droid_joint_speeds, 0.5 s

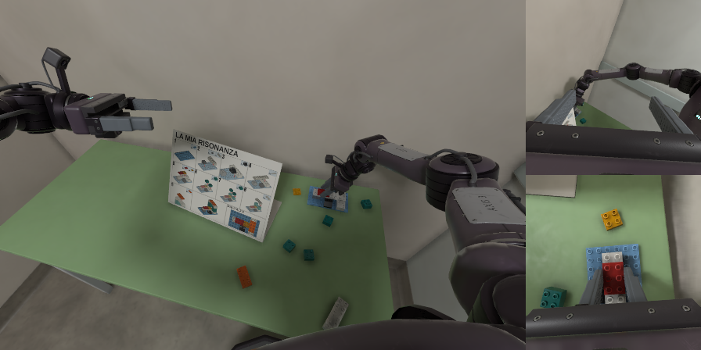R joints 66 46 -99 41 -46 29 -147, 586 -406 48, 21 36 -91, 86 -51 0, 31. L joints 82 51 -73 85 -34 66 -98, 536 69 517, -21 -98 -7, -94 18 30, 110. Torso joints 783. Base. Head -16 48. Camera 132 -22 752, 64 -18 -75, -28 -96 0

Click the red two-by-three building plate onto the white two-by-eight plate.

[0.00, 0.00, 0.00, 0.00, 0.00, 0.00, 0.00, 0.58, 0.00, 0.00, 0.00, 0.00, 0.00, 0.00, 0.00, 0.00, 0.000, 0.000, 0.000, 0.000, 0.00, 0.00]
